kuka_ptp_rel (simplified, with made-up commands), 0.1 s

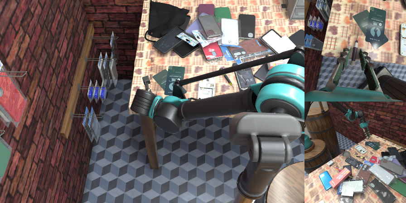R joints -112 41 134 -33 79 -106, 67 688 28, 43 38 -82, 65 -76 0, 29. Camera -354 90 1116, 32 46 -83, 76 -65 -7

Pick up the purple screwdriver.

PTP_REL {A1 -1.39, A2 1.00, A3 2.36, A4 -5.43, A5 -0.28, A6 2.11}
